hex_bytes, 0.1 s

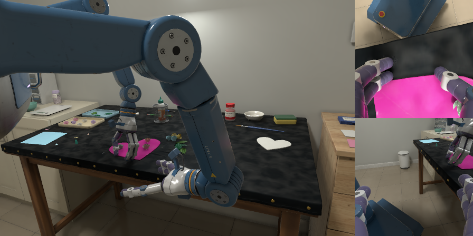R -107 356 587, -83 21 52, 53 0 85, 126, tips 0 -75 146, 12 74 147, -12 74 146. L -232 406 851, -18 94 -29, -77 5 63, 61, tips 0 39 145, 12 -38 147, -12 -39 147. Camera 425, -2 30 95, 100 5 0

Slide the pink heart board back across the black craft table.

8008008008008008000008008008008008008008008008007E083F7F97D880885A8A2800800800800800800800800800
